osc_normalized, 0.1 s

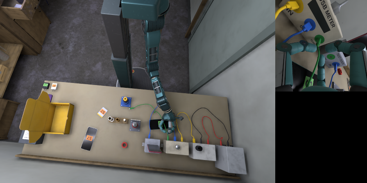R 280 -563 57, 2 -98 -20, -86 -12 49, 23, tips 0 -20 137, 17 10 136, -17 10 137. Base. Camera 55 -591 1072, -2 30 -95, 99 11 1

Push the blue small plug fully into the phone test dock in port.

[-0.084, 0.036, 0.081, 0.000, 0.000, 0.000, 0.64, 0.000, -0.014, 0.000, 0.020, 0.005, 0.000, -0.015, 0.012, 0.003, 0.000, 0.000, 0.000]
